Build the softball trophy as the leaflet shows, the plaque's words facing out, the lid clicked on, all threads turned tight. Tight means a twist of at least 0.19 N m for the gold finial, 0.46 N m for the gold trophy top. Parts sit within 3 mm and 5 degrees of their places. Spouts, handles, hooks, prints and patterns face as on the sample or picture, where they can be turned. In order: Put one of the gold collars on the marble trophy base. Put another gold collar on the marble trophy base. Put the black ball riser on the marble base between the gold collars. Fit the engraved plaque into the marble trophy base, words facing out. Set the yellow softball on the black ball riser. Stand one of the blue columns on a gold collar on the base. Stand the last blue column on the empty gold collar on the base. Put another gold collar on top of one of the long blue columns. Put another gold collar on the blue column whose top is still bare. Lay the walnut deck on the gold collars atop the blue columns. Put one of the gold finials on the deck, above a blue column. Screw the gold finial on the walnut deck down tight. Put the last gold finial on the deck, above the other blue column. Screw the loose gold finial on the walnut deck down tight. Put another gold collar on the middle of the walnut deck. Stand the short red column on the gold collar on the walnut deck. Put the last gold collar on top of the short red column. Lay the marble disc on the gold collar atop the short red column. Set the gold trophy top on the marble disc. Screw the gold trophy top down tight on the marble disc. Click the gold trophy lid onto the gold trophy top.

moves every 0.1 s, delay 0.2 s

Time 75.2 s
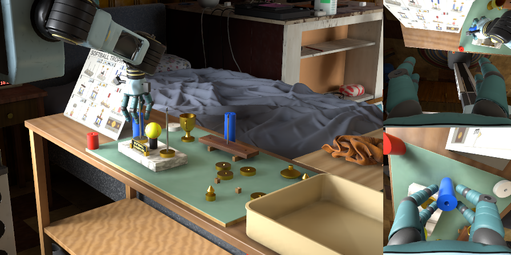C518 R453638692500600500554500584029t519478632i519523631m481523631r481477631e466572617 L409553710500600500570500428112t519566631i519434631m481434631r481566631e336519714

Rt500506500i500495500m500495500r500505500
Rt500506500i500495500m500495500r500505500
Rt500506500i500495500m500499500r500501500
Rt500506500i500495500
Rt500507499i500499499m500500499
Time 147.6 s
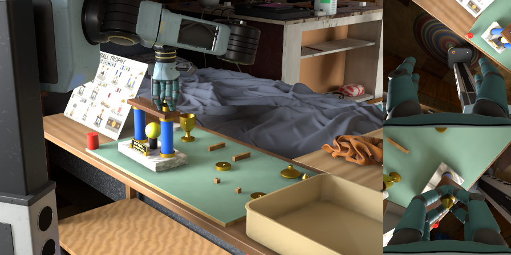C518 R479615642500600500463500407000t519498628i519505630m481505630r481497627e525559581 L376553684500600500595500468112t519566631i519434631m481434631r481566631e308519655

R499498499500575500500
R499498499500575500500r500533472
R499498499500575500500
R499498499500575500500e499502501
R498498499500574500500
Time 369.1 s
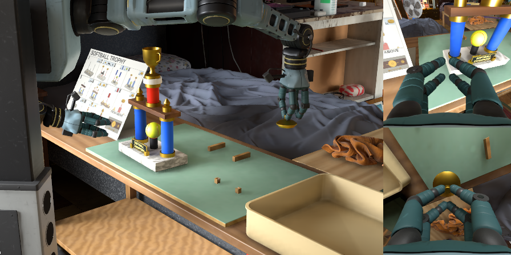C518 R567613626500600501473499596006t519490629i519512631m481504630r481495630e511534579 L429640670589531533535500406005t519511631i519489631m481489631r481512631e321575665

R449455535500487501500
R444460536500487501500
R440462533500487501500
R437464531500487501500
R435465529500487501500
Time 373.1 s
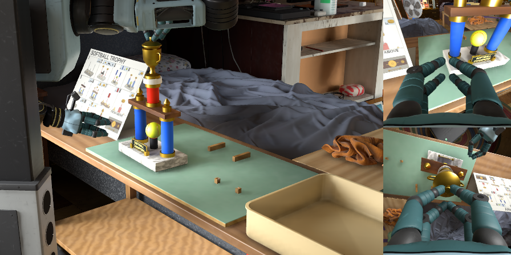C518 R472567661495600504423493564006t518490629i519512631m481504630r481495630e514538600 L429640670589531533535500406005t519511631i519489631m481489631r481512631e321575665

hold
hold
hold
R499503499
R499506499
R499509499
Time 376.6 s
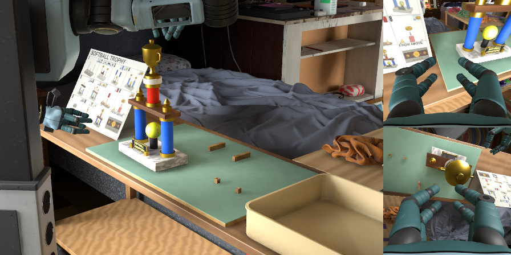C518 R482565661495600504423493564027t518479631i519522632m481519631r481480631e514536592 L411640680589531533535500406039t519528631i519472631m481472631r481528631e305572663

R576505493
R576505493
R576504493
R575504493
R570504494
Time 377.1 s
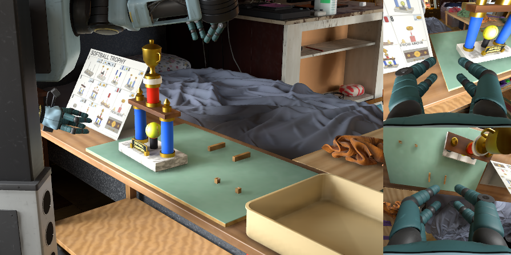C518 R510567659494600505423492563026t518479631i519521632m481521631r481479631e512533583 L411640680589531533535500406039t519528631i519472631m481472631r481528631e305572662

R557504494
R542503495
R525501497
hold
hold
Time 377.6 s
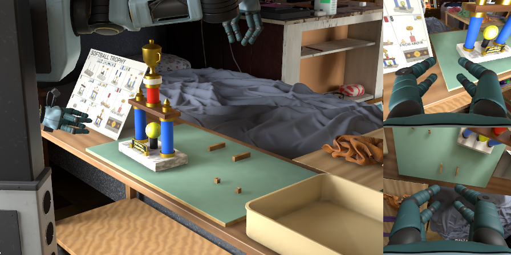C518 R535568657494600505423492564026t518479631i519521632m481521631r481479631e513533585 L411640680589531533535500406039t519528631i519472631m481472631r481528631e305572662

hold
hold
R499500499
hold
hold
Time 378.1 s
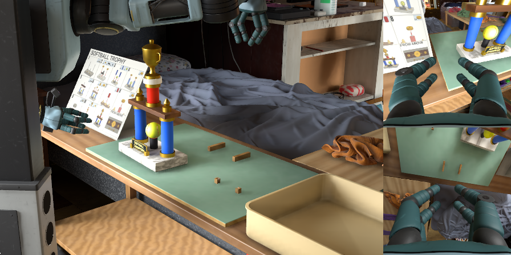C518 R539568657495600504423493564026t518479631i519521632m481521631r481479631e513533586 L411640680589531533535500406039t519528631i519472631m481472631r481528631e305572662

hold
hold
hold
hold
hold
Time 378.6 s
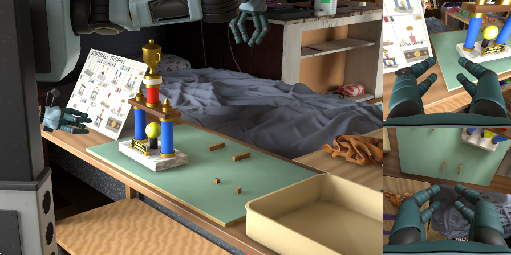C518 R539569657495600504423493564026t518479631i519521632m481521631r481479631e513533586 L411640680589531533535500406039t519528631i519472631m481472631r481528631e305572662

done
